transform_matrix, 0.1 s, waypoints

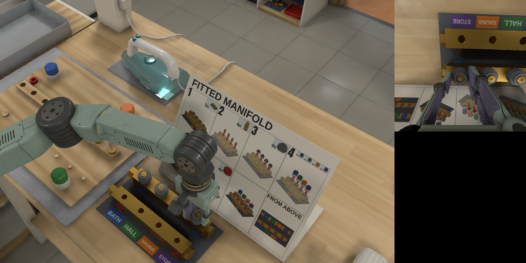R 639 -483 68, 1 0 -100, -2 100 0, 34. Base. Camera 260 -825 981, 48 43 -76, 65 -76 -1
matrix: -1.000 -0.021 0.005 0.639 -0.021 1.000 0.000 -0.483 -0.005 0.000 -1.000 0.068; gripper: 0.034
base: 0.000 0.000 0.000

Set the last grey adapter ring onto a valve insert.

matrix: -0.796 0.606 0.003 0.639 0.606 0.796 -0.003 -0.484 -0.004 -0.001 -1.000 0.067; gripper: 0.001
